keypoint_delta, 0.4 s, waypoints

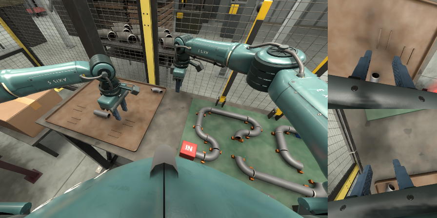R 76 397 495, 0 100 0, -29 0 -96, 41. L -178 398 323, 0 100 0, -32 0 -95, 41. Base. Head 0 49. Camera 469, 0 75 66, 100 0 0

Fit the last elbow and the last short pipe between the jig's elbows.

R500500500500500499500500499 L500500500 B523561500
